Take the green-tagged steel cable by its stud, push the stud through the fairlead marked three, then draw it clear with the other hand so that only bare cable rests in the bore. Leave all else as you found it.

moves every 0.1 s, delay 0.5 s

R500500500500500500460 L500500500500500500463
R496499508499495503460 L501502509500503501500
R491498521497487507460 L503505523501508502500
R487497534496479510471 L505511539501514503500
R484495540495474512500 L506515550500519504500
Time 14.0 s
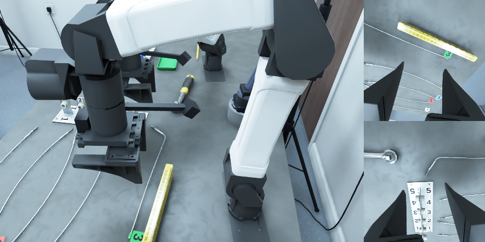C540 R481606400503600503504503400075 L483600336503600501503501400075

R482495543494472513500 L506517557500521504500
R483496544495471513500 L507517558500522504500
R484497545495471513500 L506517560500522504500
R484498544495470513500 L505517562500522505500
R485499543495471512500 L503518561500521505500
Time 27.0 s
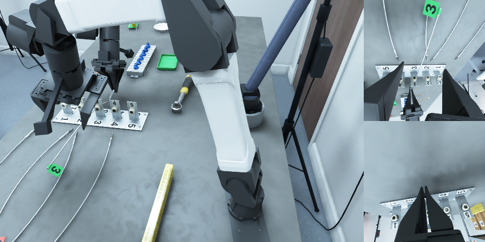C540 R447625436496590456599498488016 L436604369489595528402484515075

R500476502498498501540
R498464507500499501540
R496456512504499502540
R497454516507500503533
R499458517508500502500
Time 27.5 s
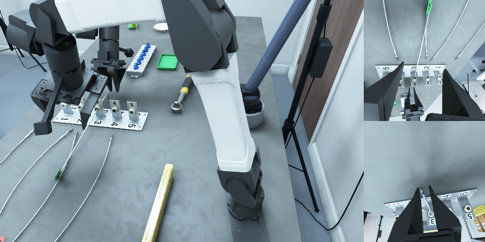C540 R447625437496590457599498488019 L436604369489595528402484515075

R500470515508500500500
R499480511506499499500
R499490506504499499500
R498497503
hold
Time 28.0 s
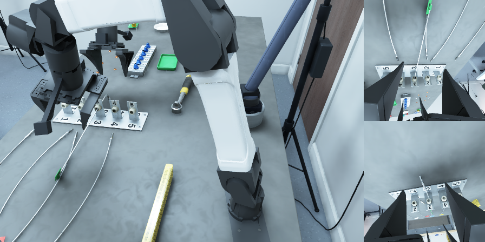C540 R448610442497593464599498488075 L436604369489595528402484515075

hold
hold
hold
hold
hold
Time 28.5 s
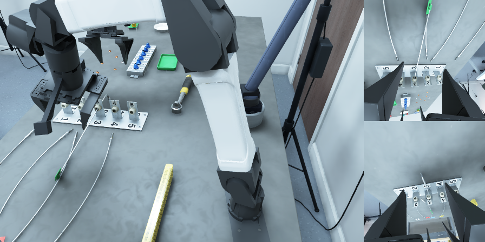C540 R448604444499595468599498489075 L436604369489595528402484515075

hold
hold
hold
hold
hold
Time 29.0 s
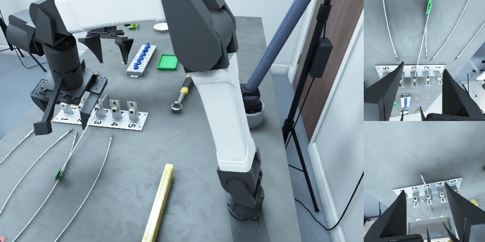C540 R448604444499595468599498489075 L436604369489595528402484515075

hold
hold
hold
hold
hold
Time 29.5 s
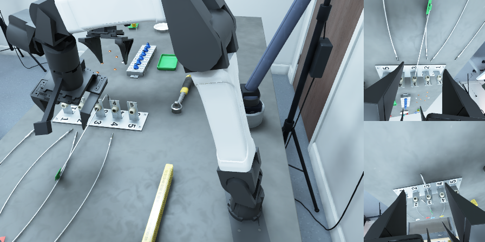C540 R448604444499595468599498489075 L436604369489595528402484515075

done
